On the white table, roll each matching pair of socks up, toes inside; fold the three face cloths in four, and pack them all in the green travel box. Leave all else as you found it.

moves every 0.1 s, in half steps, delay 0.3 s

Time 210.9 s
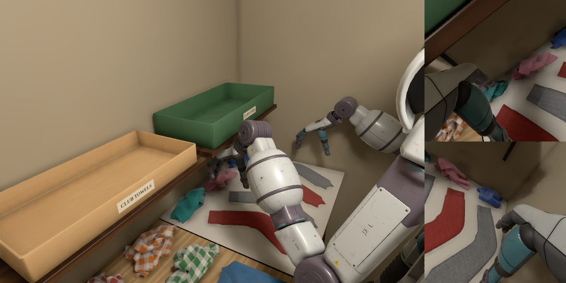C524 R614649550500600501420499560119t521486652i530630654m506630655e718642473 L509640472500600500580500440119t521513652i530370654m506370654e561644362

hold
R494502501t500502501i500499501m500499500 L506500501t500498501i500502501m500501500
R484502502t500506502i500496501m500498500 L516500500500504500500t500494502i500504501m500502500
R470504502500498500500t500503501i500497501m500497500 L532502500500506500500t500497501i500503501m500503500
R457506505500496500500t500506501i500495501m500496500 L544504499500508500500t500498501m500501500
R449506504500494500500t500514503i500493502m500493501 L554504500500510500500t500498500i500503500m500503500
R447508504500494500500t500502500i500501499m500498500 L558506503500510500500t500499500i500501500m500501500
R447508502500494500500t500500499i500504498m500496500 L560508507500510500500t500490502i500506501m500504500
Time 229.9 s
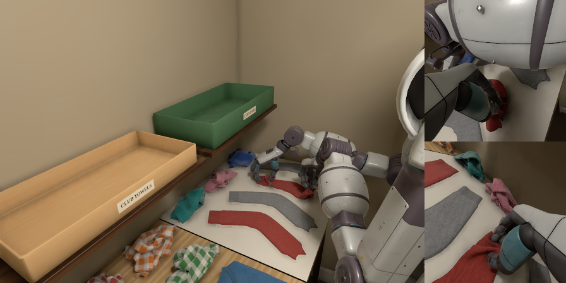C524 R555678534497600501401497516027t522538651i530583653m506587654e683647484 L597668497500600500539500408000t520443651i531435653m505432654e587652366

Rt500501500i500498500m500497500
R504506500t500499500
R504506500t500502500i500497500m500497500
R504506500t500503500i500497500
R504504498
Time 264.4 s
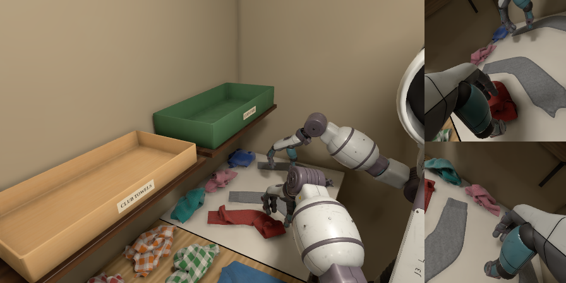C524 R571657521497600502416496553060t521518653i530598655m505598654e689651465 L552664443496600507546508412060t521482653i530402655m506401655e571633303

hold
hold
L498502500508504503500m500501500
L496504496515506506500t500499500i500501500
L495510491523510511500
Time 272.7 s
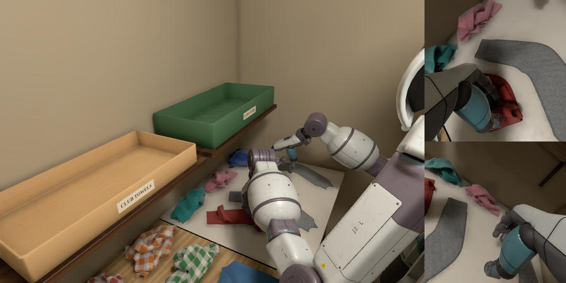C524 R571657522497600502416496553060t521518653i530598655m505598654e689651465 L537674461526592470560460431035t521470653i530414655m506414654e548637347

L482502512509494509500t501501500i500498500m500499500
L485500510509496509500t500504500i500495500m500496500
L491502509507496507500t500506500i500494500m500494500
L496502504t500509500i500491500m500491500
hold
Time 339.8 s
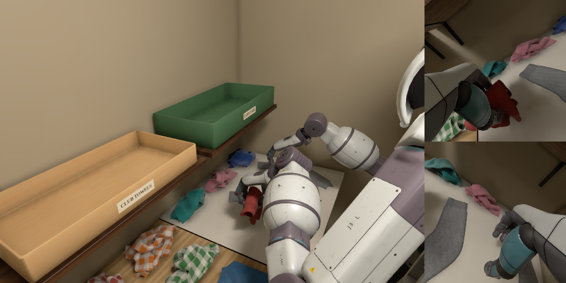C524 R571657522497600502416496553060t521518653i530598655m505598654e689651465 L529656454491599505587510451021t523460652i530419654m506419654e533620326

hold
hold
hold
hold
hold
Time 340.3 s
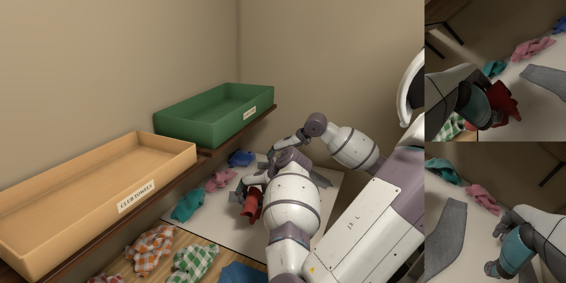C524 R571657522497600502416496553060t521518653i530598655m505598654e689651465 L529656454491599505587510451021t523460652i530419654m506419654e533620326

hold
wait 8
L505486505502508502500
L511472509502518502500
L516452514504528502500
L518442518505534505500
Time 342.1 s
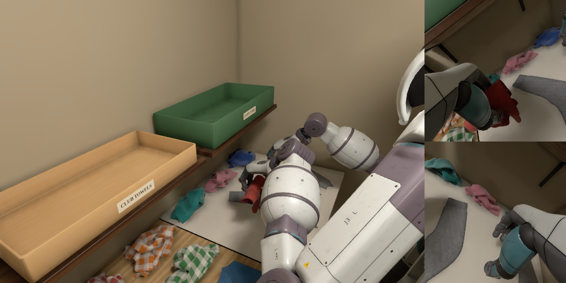C524 R571657521497600502416496553060t521518653i530598655m505598654e689651465 L534642459489599511571515431021t523460652i530419654m506420654e525612324

L518420522500522500500e462466530
L516418522500520500500e461466538
L517414524500520500500e463468542
L517414524500518498500e464470548
L516410522500516500500
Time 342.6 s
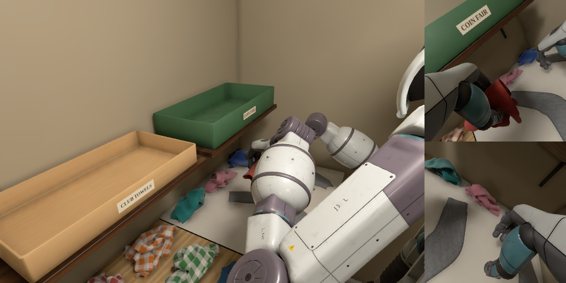C524 R571657521497600502416496553060t521518653i530598655m505598654e689651465 L538623464490598515553518417020t523460652i530419654m506420654e517604330

L514412518498514500500
L512410516500512500500
L507408511
L501408506502504498500
L500406504e469452541
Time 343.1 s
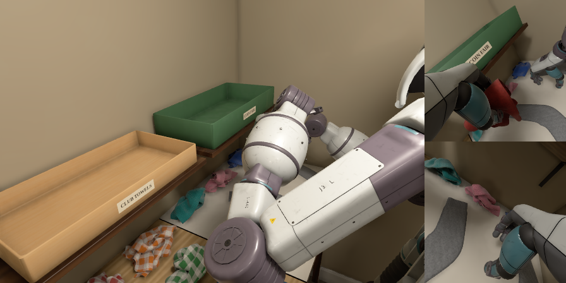C524 R571657522497600502416496553060t521518653i530598655m505598654e689651465 L542601469492598516540517410020t523460652i530419654m506420654e508596343

L496404504504500500500
L491400505506500503500
L491402505506500503500
L489406509508500503500
L485416508508500503500
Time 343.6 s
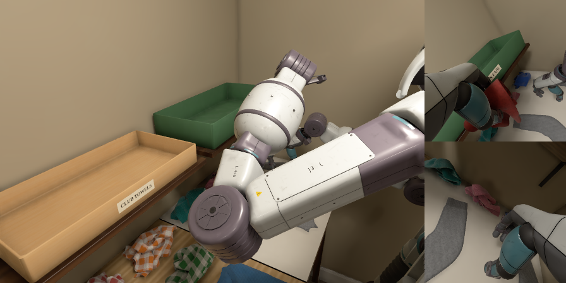C524 R570657522497600502416496553060t521518653i530598655m505598654e689651465 L542577471493598519538520410020t523460652i530419654m506420654e501585353

L481430510506498503500
L473440511504496504500
L454448513504492504500
L434454510506486503500
L414460508506480503500
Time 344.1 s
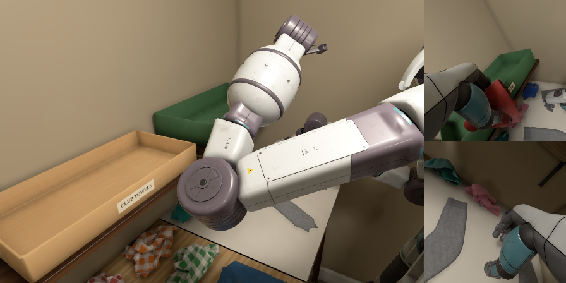C524 R571657521497600502416496553060t521518653i530598655m505598654e689651465 L539556473490597524538526411020t523459652i530419654m506420654e497574361

L405466507506478503500
L402476509504478502500
L404486511504478502500
L406498513504478502500e498492486
L406506513502480502500
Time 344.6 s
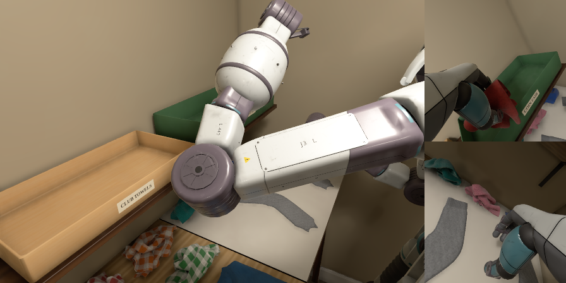C524 R571657521497600502416496553060t521518653i530598655m505598654e689651465 L520545476485595526550530418020t523459652i530419654m506420654e495569359

L406514511502480502500
L408520513502480502500
L412526516500478502500
L417528520500478502500
L428532526500480500500
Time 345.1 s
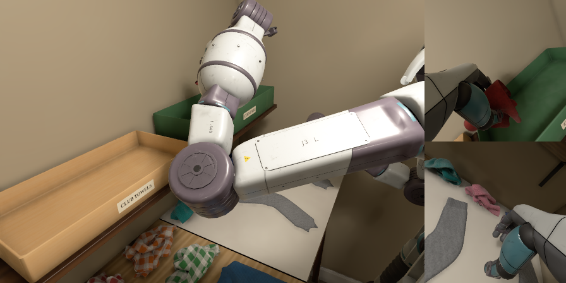C524 R571657522497600502416496553060t521518653i530598655m505598654e689651465 L496546479480595524563531429020t522459652i530419654m506420654e495569356

L438540529498482500500
L448556530496482498500e503512525
L456570529495482495500
L467568524495486493500
L478552518496490496500
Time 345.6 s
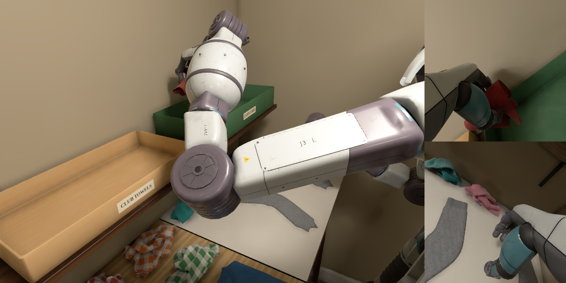C524 R571657522497600502416496553060t521518653i530598655m505598654e689651465 L477554484477596519575529440020t522459652i530419654m506420654e496571361

L489528509498494498500
L498512504
hold
hold
hold
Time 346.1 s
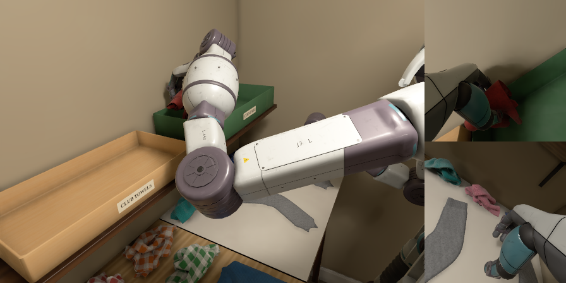C524 R570657522497600502416496553060t521518653i530598655m505598654e689651465 L470567489480597513581524447020t522459652i530419654m506420654e497575365

hold
hold
L498500500
hold
hold
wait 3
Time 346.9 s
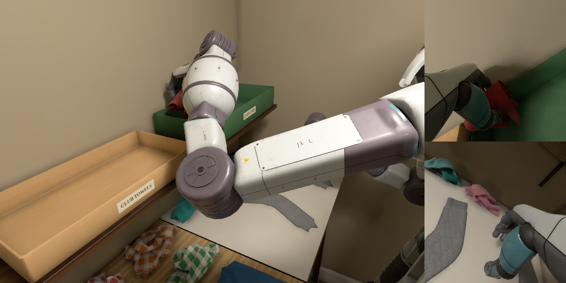C524 R571657522497600502416496553060t521518653i530598655m505598654e689651465 L470567489480597513581524447020t522459652i530419654m506420654e497575365

hold
L502506504
L501514508500498500500
L503526512
L504530515500498498500
L507532511498498498500
L505530507498498498500
L508530499496498498500
L513530493496500496500
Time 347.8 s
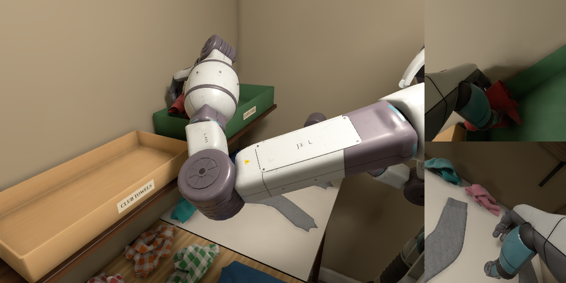C524 R571657522497600502416497553060t521518653i530598655m505598654e689651465 L471572491481597513582523448020t522459652i530419654m506420654e498578367

L517528490495500493500
L520528486495500491500e501504492
L520528488493500489500e501502494
L517528490493500489500
L513522493493500489500
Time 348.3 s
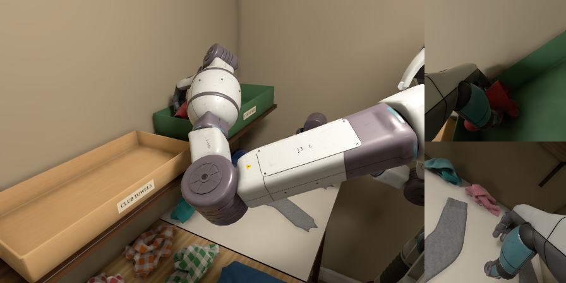C524 R571657522497600502416496553060t521518653i530598655m505598654e689651465 L474579490484598510583519448020t522459652i530419654m506420654e499580366

L509516495495500491500
L504506496
L502502498
hold
hold
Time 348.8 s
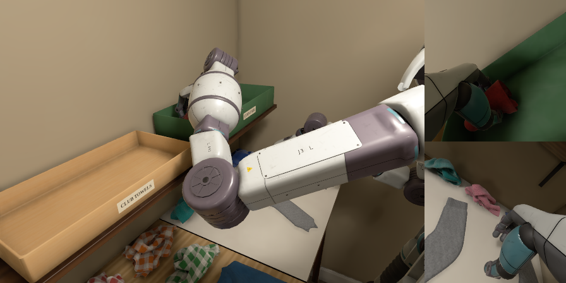C524 R571657522497600502416496553060t521518653i530598655m505598654e689651465 L478585488492600505584509447020t522459652i530419654m506420654e500581366

hold
L500502500498500498500
L500506500
L500508500498500498500
L500510498498500498500
L502510498498500496500
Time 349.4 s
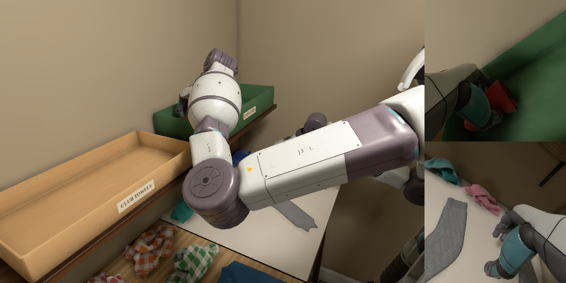C524 R571657522497600502416496553060t521518653i530598655m505598654e689651465 L478586487493600504584508447020t522459652i530419654m506420654e500581366

L500510498
L500510500498500498500
L500508500
hold
hold
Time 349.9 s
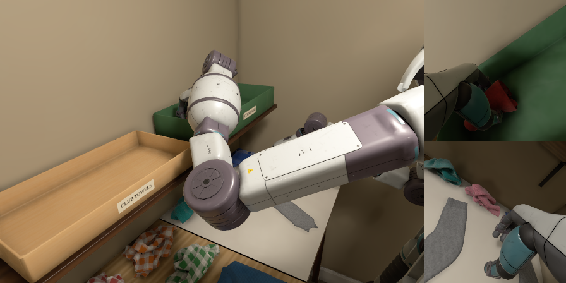C524 R571657522497600502416496553060t521518653i530598655m505598654e689651465 L478588487495600503584506447020t522459652i530419654m506420654e500582365

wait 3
Lt500498500i500501500
Lt500502500m499500500
Lt499507501i500497501m500497501
Lt499508501m500496501
Lt500507501i500497501
Lt500503500i500501500m500499500
Lt500505500i500498500m500497500
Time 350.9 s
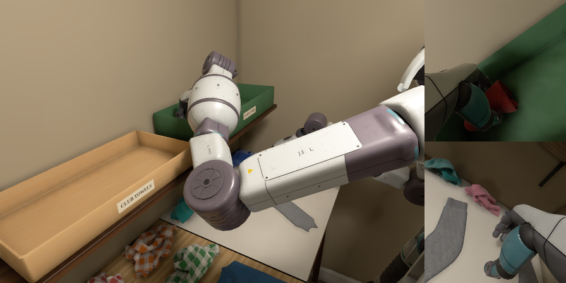C524 R571657522497600502416496553060t521518653i530598655m505598654e689651465 L478589487495600503584505447026t521464653i530418654m506418655e500582366

L500498500t500505500i500497500
Lt500502500i500497500
Lt500498500i500499500m500500499
Lt500501500i500497500m500497500
Lm500497500
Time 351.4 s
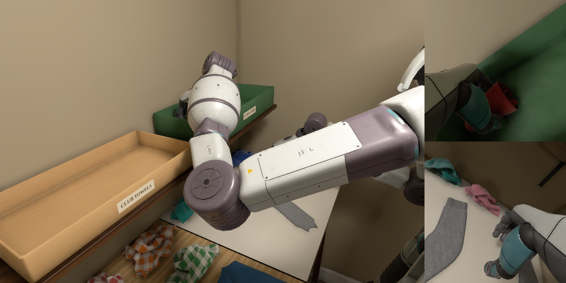C524 R571657522497600502416496553060t521518653i530598655m505598654e689651465 L478588487496600503584505447038t521472653i530414655m506413655e500582366

hold
Lt500499500i500501500m500501500
Lt500502500i500498500m500498500
Lt500503500i500497500m500497500
hold
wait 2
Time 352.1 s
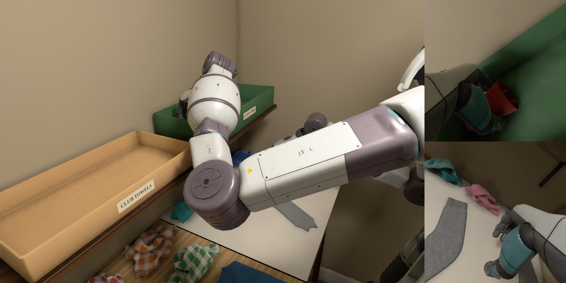C524 R571657522497600502416496553060t521518653i530598655m505598654e689651465 L478588487496600503584505447043t521474653i530410655m506410655e500582366

Lt500499500i500501500m500501500
L500498500t500503500i500498500m500498500
hold
Li500497500
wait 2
Lt501499500i500501500
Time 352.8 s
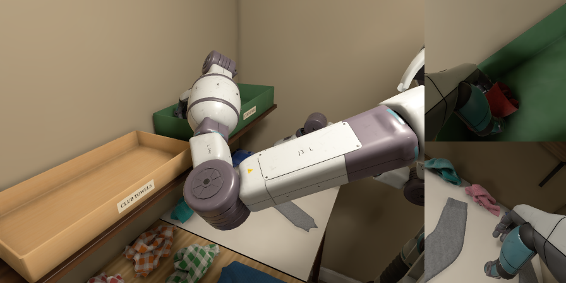C524 R571657522497600502416496553060t521518653i530598655m505598654e689651465 L478588487496600503584505447052t521478653i530406655m506406655e500582366

Lt501503500i500498500m500497500
hold
Li500497500
Lt500501500
hold
Lt500499500i500501500
L500498500t500503500i500497500m500497500
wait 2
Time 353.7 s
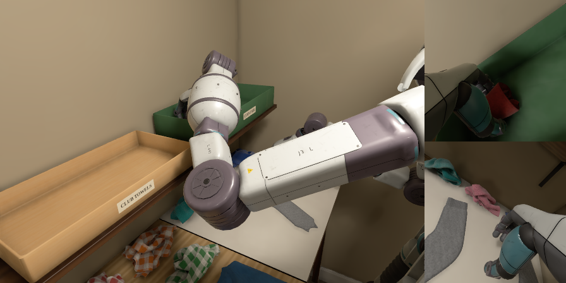C524 R571657522497600502416496553060t521518653i530598655m505598654e689651465 L478588487496600503584505447058t522481653i530403655m506403655e500582366

Lt500500499i500501500m500500499
Lt500503500i500498500m500498500
Li500497500m500497500
hold
Lt500499500i500499500m501500500
L500498500t500502500i500497500m500497500
Lt500503500
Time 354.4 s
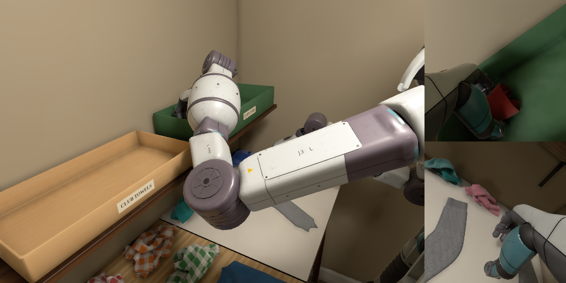C524 R571657522497600502416496553060t521518653i530598655m505598654e689651465 L478588487496600503584505447067t521486653i530398655m506398655e500582366

hold
Lt500501500i500501500m500500499
L500498500t500503500i500497500m500497500
Lt500501500i500499500m500499500
L500496500t500504500i500496500m500496500
L500496500t500501500i500499500m500499500
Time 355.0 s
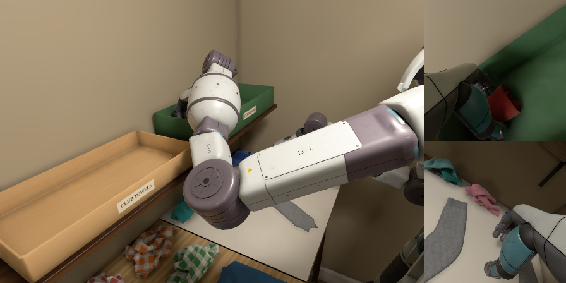C524 R571657522497600502416496553060t521518653i530598655m505598654e689651465 L478588487496600503584505447073t521489653i530396655m506396654e500582366

L500492500t500504500i500496500m500496500
L500490500t500505500i500495500m500495500
L502472498502500502500
L502444498505500507500t500501500i500499500m500499500
L502424498507502511500t500501500i499500500m500499500
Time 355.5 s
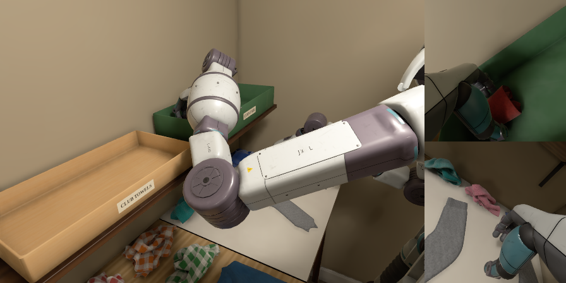C524 R571657522497600502416496553060t521518653i530598655m505598654e689651465 L478586487496600503584505447081t521492653i530391655m506391655e500581366

L504424498509504511500i500499500m500501500e488468499
L515434496509508511500t500499500i500499500
L527442491509512511500t500495500i500502500m500502500
L544452487509518511500t500499500i500501500
L558458483509522511500i500499500m501500500
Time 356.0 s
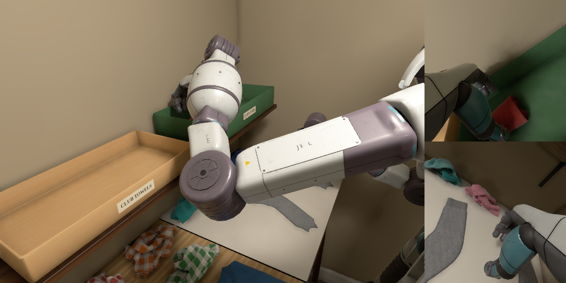C524 R571657522497600502416496553060t521518653i530598655m505598654e689651465 L479572487489599508583514446087t521496653i530388655m506388654e497575366

L562466483507522509500t500497500i500501500m500502500
L556474486505520507500t500499500i500501500
L535488490504514504500t501500500i500499500m500501500
L515496496t500497500i500502500m500502500
Lt500500499i500501500m500501500
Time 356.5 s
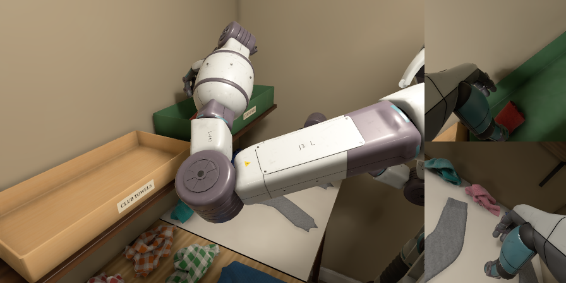C524 R571657521497600502416496553060t521518653i530598655m505598654e689651465 L491560484481597518571526435083t521493653i530389655m506390654e497575361

Lt500499500i500499500
Lt500496500i500502500m500502500
L506500499t500500501i500501500m500501500
R502500500 L525500495500506500500t500499500i500499500
R506500503500502500500i500499500m501499500 L550500490498512500500t500501500i500500499m500501500
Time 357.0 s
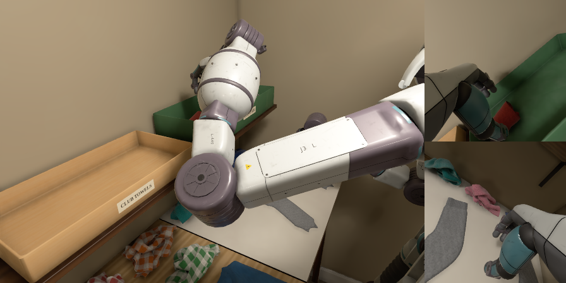C524 R571657522497600502416496553060t521518653i530598655m505598654e689651465 L494559483481596519568527432081t521492653i530389655m506392655e497575359

R512500503 L579502483498520498500t500502500i500499500m500501500e502500486
R516500504500504500500t501501500 L597502479498524498500t500498500i500503500m500502500
R520500504500504500500 L603502478498526498500t500499500
R524502505500506500500 L597504481496524498500t500497500i500505500m500502500
R523500509500506500500 L588506486496520498500i500504500m500502500
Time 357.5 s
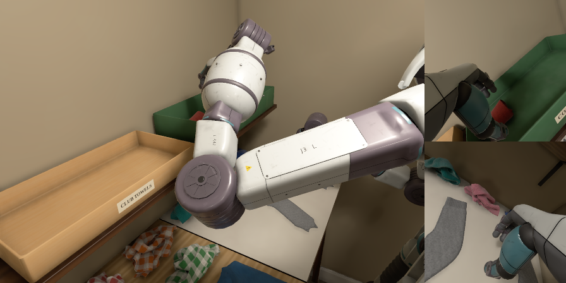C524 R572657522497600502416496554059t521518653i530597655m506598654e690651465 L505560481483596521561527425079t521491654i530390655m506394655e497575357

R523500509500506500500 L579508493496518496500t500497500i500504500m500503500
R525500507500508500500t500504500i500497500m500499500 L571514496496514496500t500499500i500501500m500501500
R529502508500508498500t500501500i500499500 L563524499496512496500t500495500i500503500m500502500
R533500508500510500500t500503500i500498500 L559546499496510498500t500499500m500502500
R537502508500510500500t500499500m500499500 L554568502495510495500i500501500m500501500
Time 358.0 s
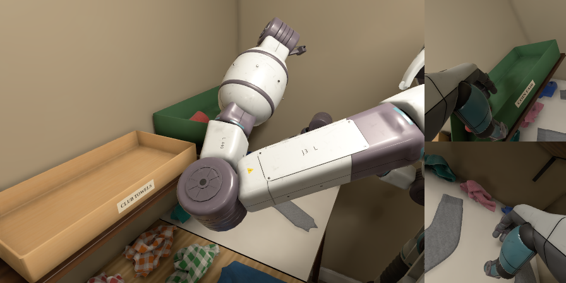C524 R577657523497600502419496558058t522519653i530597655m506597654e694651462 L528561477488597521547524415071t521488654i530396655m506397655e498578360

R539506507500510500500 L550590504495508495500t500496500i500503500m500503500
R539504509500510498500t500499500 L544600505494506497500t500498500i500503500m500503500e522550488
R541504509500512498500 L539604509494504497500t500499500i500501500m500501500e526552487
R541504507500512500500 L533602514496504498500t500496500i500504500m500502500e527552489
R539504507500510500500t500501500m500499500 L526596521t500498500i500503500m500502500e531552490
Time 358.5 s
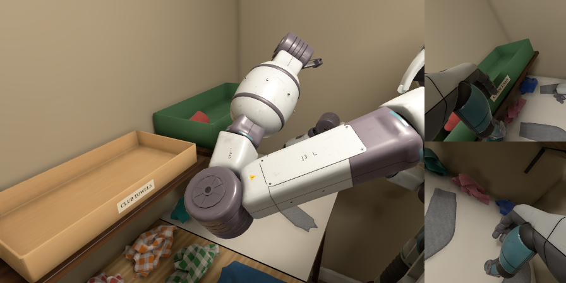C524 R586657525497600502424496565055t522520653i530595655m506596654e701650458 L542576477492598518540520411065t522484654i530399655m506399655e502588360

R540508505500510500500i500499500 L519596524500500500500i500502500
R539506507502510500500t500504500i500497500 L517592526502498502500t500494499i500504499m500504499
R540510505500510498500t500501500i500499500m500499500 L515598528502496502500t500498500i500503500m500503500
R540510505500510498500t500503500i500498500 L515598528504494500500t500498500m500501500
R538508504500510500500t499500500i500501500m500499500 L512596532504494500500t500497500i500503500m500502500e537548494
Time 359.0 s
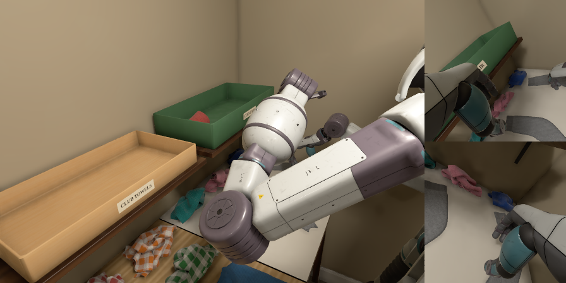C524 R596658527497600502431496572054t522521653i530595655m506595654e707649452 L549601482493598516539517410059t522481654i530402655m506402655e510601358

R538510502500508500500 L510592531504494500500t500499500i500501500m500501500e534544500
R538510502500508500500i501500500m500499500e539486491 L512584536504492502500t500496500i500503500m500502500e535542510
R536512500500508498500i500499500e539486493 L513578540502492500500t499500500i501500500
R532510500500508500500i500499500e530488485 L515568546502492500500
R532510498500508500500 L514564556502490500500t500501500i500499500
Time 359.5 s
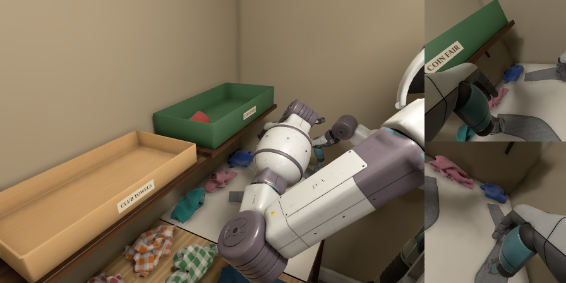C524 R606661528497600503436496577051t521523653i530594655m506594654e715647447 L552625489492598518543519412051t522477653i530407654m506406654e519613358

R533510496500508500500m500501500 L511562562500488500500
R533508496500510500500t500501500m500499500e523490475 L507554573500488500500
R533510496500510500500e535484490 L506550581500486500500
R532512498500508498500e544480501 L506550589500484500500
R530512498500506498500e542480501 L505548593500484500500
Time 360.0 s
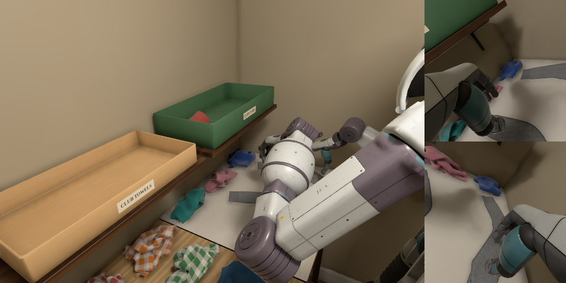C524 R615663527498600503442496581050t521523653i530593655m506594654e721644441 L555642502490598517551520416050t521477653i530407655m506406654e529622370

R525510497500506500500e525486491 L503542597500484500500
R521512494500506500500e518490484 L505542595498484498500
R513510495500504500500e508496483 L505540593498484498500
R508506499e505496493 L505532593500484500500
R504508500 L505532593498486500500
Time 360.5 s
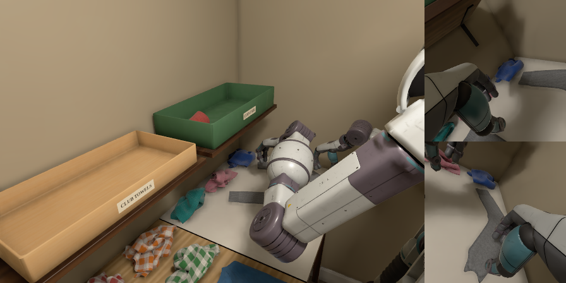C524 R622666526498600503448497585049t521523653i530593655m506593654e729640439 L557654525489598514561518423050t521477653i530407655m506406654e540627391

R502508502 L507530593498486498500
R500508502 L507528593496486496500e543472598
R500508500 L509528594495486493500e520446605
R500506500 L509524596495486493500e500418615
R500506500 L507520591495486491500e501408613
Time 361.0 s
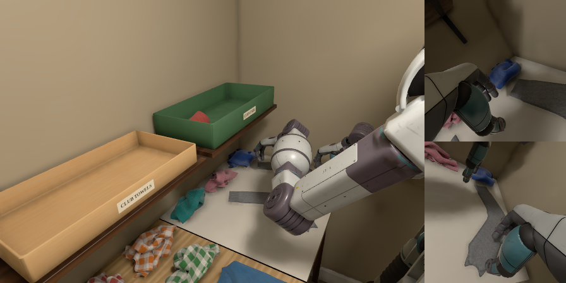C524 R623668526498600503449497586049t521523653i530593655m506593654e730640438 L559663548490599510571514431050t521477653i530407655m506406654e553624415

R500504500 L505514575495488491500e509418594
R500504500 L504506555497492494500e512438568
L503504529e508468535
L499500510
hold
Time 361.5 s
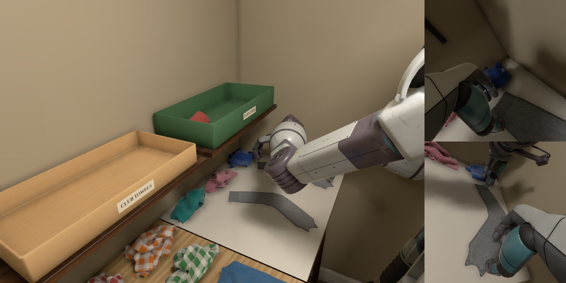C524 R623669526498600503449497586049t521523653i530593655m506593654e730640437 L561669569495600503579506439050t521477653i530407655m506406654e556605439

hold
hold
R500504500 L502506500e498496504
R500510500 L502512500e495492505
R500520498500502500500 L502518502e497490508
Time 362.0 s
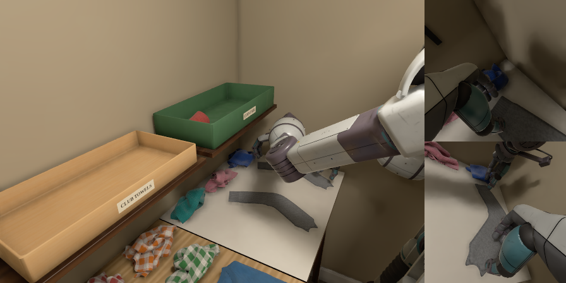C524 R623669526498600503449497586049t521523653i530593655m506593654e730640437 L561669571496600503579505440050t521477653i530407655m506406654e556604441

R500524498 L502522502498500498500e501490510
R500528498 L504526502e503490510
R500526500 L502528500e501490508
R500522500 L504524500e501492508
R500516500 L502516500e499490508
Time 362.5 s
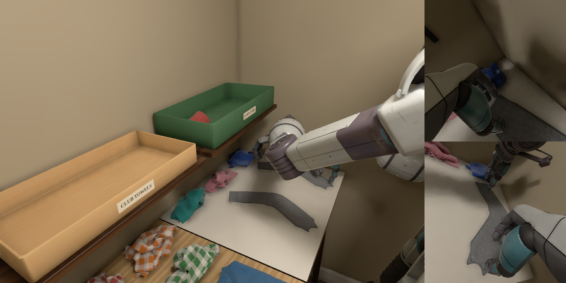C524 R623673526498600503449497586049t521523653i530593655m506593654e730640436 L562673571497600503580504440050t521477653i530407655m506406654e555602442

Le499492506
hold
R500500500 L500500500
hold
hold
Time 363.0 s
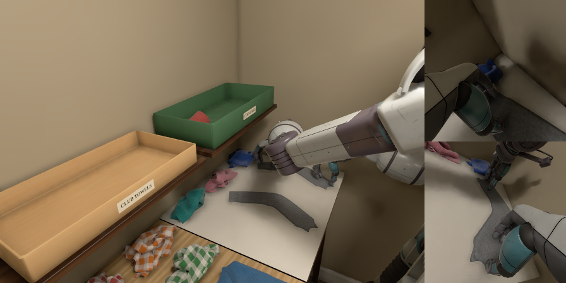C524 R623677526498600503449497586049t521523653i530593655m506593654e730640434 L562677571497600503580504440050t521477653i530407655m506406654e555600444

hold
hold
L502500498
hold
hold
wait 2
